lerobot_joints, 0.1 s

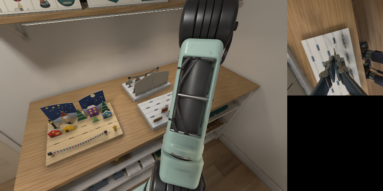R joints 39 30 -9 89 5 62 -140, 401 -376 149, 0 1 -100, -100 -1 0, 2. Torso joints 344. Base. Head -27 43. Camera -6 97 637, 66 -33 -68, -45 -89 0
{"j1.pos": 38.9, "j2.pos": 29.7, "j3.pos": -9.2, "j4.pos": 89.2, "j5.pos": 5.4, "j6.pos": 62.0, "j7.pos": -140.0, "grip.pos": 2, "t1.pos": 344.5, "forward.pos": 0.0, "left.pos": 0.0, "turn_left.pos": 0.0, "pan.pos": -26.8, "tilt.pos": 42.7}

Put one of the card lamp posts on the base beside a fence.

{"j1.pos": 41.5, "j2.pos": 32.4, "j3.pos": -9.3, "j4.pos": 85.5, "j5.pos": 5.6, "j6.pos": 62.6, "j7.pos": -142.4, "grip.pos": 0, "t1.pos": 344.5, "forward.pos": 0.0, "left.pos": 0.0, "turn_left.pos": 0.0, "pan.pos": -26.7, "tilt.pos": 42.7}
